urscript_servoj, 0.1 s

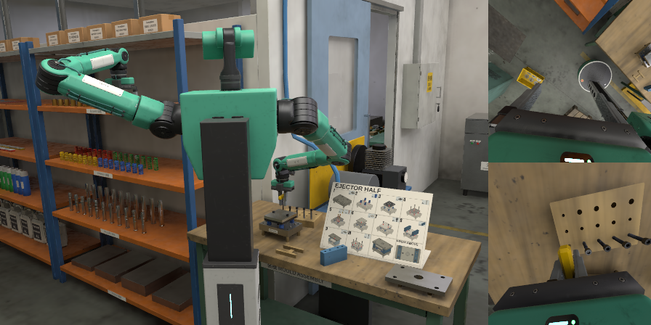R joints 57 27 -82 74 -117 76 71, 634 -167 99, 0 -1 -100, -39 -92 1, 15. L joints 42 123 -18 120 125 -100 17, 301 504 642, 0 0 -100, 0 -100 0, 110. Torso joints 867. Base. Camera -1424 -196 773, 97 11 -22, 10 -99 -4
servoj([0.9962, 0.4770, -1.4229, 1.2852, -2.0394, 1.3180, 1.2365]) # right
rq_move(219) # right
servoj([0.7278, 2.1384, -0.3178, 2.1001, 2.1838, -1.7434, 0.2891]) # left
rq_move(0) # left
set_torso([0.867])
set_base([0.000, 0.000, 0.0000])

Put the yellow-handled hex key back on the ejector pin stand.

servoj([0.9898, 0.4724, -1.4248, 1.2729, -2.0429, 1.3078, 1.2314]) # right
rq_move(255) # right
set_base([0.000, 0.000, -0.0001])
